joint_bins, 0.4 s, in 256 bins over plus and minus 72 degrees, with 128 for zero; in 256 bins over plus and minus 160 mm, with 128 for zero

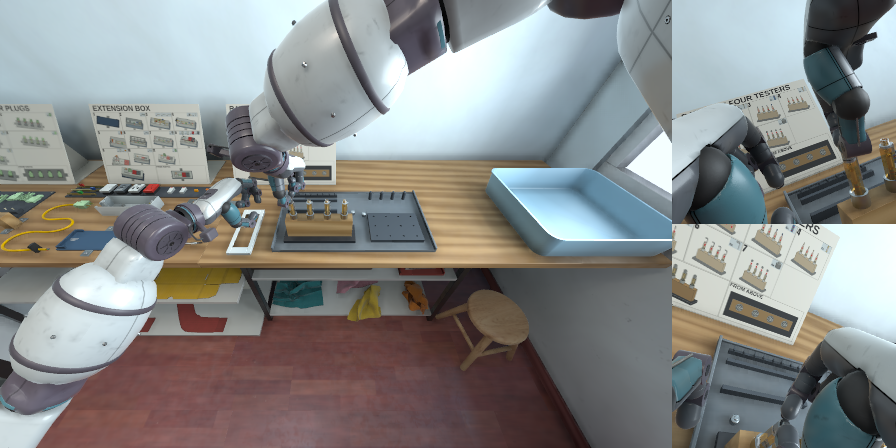R joints 149 5 -124 103 77 -69 121, 718 125 154, 1 2 -100, 93 -36 0, 0, tips 24 44 134, 27 71 136, 9 56 78. L joints 39 42 -7 128 37 -51 32, 702 219 134, 45 -39 -80, -85 7 -51, 10, tips 24 -36 133, 26 -80 135, 9 -54 92. Torso joints 393. Base. Head 0 45. Camera 231 1 546, 71 0 -71, 0 -100 0

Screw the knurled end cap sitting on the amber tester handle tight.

113 119 141 101 155 84 175 0 128 128 128 128 128 128 128 128 128 128 128 128 128 128 128 128 22 128 128 128 128 128 128 128 128 128 128 128 128 128 128 128
